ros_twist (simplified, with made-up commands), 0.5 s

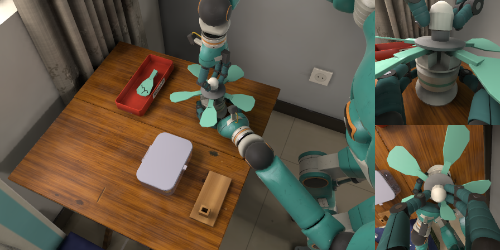R 477 -170 764, 0 1 -100, -57 -82 -1, 25, tips 0 -21 146, 12 21 147, -12 21 147. L 474 -169 678, 54 -83 -13, -84 -55 0, 68, tips 0 43 145, 12 -42 146, -12 -42 146. Base. Camera 460 447 1451, 9 -56 -82, -99 -9 -4

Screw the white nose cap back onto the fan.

right_twist: {linear: {x: 0.000, y: -0.003, z: 0.000}, angular: {x: 0.00, y: 0.02, z: -1.74}}
right_gripper: {position: 0.005}
right_thumb: {thumb_x: 0.000, thumb_y: 0.025, thumb_z: -0.009}
right_index: {index_x: 0.000, index_y: -0.020, index_z: -0.007}
right_middle: {middle_x: 0.000, middle_y: -0.020, middle_z: -0.006}
left_twist: {linear: {x: 0.000, y: 0.000, z: 0.000}, angular: {x: 0.00, y: 0.00, z: 0.00}}
left_gripper: {position: 0.054}
left_thumb: {thumb_x: 0.000, thumb_y: 0.000, thumb_z: 0.000}
left_index: {index_x: 0.000, index_y: 0.000, index_z: 0.000}
left_middle: {middle_x: 0.000, middle_y: 0.000, middle_z: 0.000}
cmd_vel: {linear: {x: 0.000, y: 0.000}, angular: {z: 0.000}}
